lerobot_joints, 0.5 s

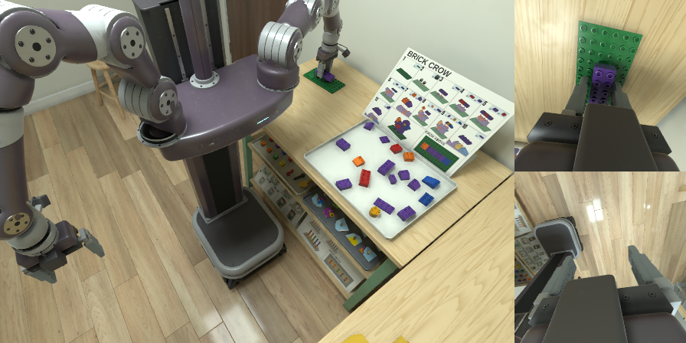R joints 60 11 42 93 0 34 -60, 237 -498 237, 0 0 -100, 0 -100 0, 94. L joints 117 80 6 52 0 42 69, -182 652 41, 0 -1 -100, -11 99 -1, 43. Torso joints 798. Base. Camera 654 -273 866, -51 32 -80, 55 83 -2
{"right_j1.pos": 60.1, "right_j2.pos": 10.9, "right_j3.pos": 42.0, "right_j4.pos": 93.1, "right_j5.pos": 0.0, "right_j6.pos": 34.1, "right_j7.pos": -60.1, "right_grip.pos": 100, "left_j1.pos": 117.5, "left_j2.pos": 80.1, "left_j3.pos": 6.2, "left_j4.pos": 52.0, "left_j5.pos": -0.3, "left_j6.pos": 42.2, "left_j7.pos": 69.1, "left_grip.pos": 46, "t1.pos": 797.6, "forward.pos": 0.0, "left.pos": 0.0, "turn_left.pos": 0.0}

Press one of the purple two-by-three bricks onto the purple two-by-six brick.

{"right_j1.pos": 60.1, "right_j2.pos": 11.0, "right_j3.pos": 42.0, "right_j4.pos": 93.0, "right_j5.pos": -0.1, "right_j6.pos": 34.1, "right_j7.pos": -60.0, "right_grip.pos": 100, "left_j1.pos": 115.6, "left_j2.pos": 68.1, "left_j3.pos": 11.3, "left_j4.pos": 64.4, "left_j5.pos": -0.3, "left_j6.pos": 36.8, "left_j7.pos": 70.6, "left_grip.pos": 46, "t1.pos": 797.6, "forward.pos": 0.0, "left.pos": 0.0, "turn_left.pos": 0.0}
